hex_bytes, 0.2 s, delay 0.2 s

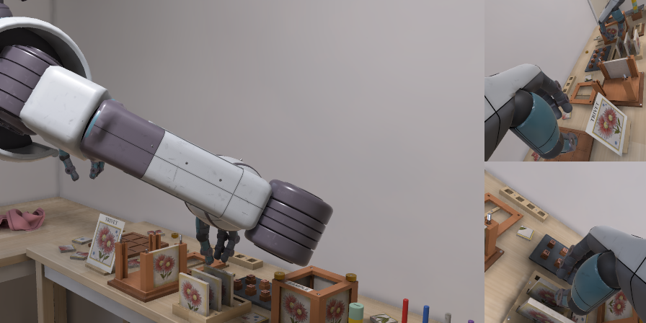R -57 510 1479, -1 100 0, 68 0 73, 18, tips 22 39 153, 34 77 155, 9 77 154. L -462 381 1821, 17 98 -1, -98 17 7, 36, tips 22 -30 153, 34 -86 155, 9 -86 154. Base. Camera 652, 0 18 98, 100 -2 0

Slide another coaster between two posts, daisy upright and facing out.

7F280289C800800800D8D800800800800800800800800800800800800800800800B1A800800800800800800800800800800800800
